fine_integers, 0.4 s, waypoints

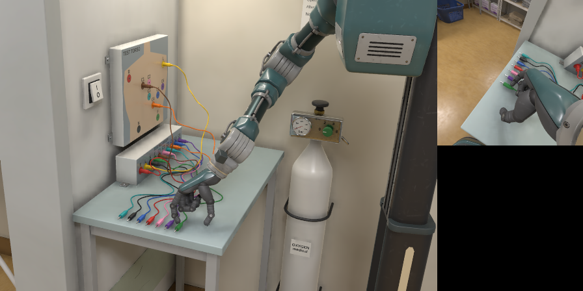R 409 -30 21, -5 35 -94, 99 -6 -8, 39, tips 15 10 121, 15 85 121, 6 43 74, -10 41 65, -21 39 59. Base. Camera 222 1074 656, 11 -93 -36, -99 -13 4
40871,-2972,2147,-20777,-19187,-2889,3941,1538,950,12077,1512,8450,12114,649,4332,7357,-952,4050,6540,-2130,3876,5926,0,0,0

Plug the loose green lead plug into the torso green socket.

40867,-2641,1018,-20847,-19308,-3104,3923,1515,1104,11204,1519,8704,12023,649,4332,7457,-952,4050,6640,-2130,3876,6026,11,0,3
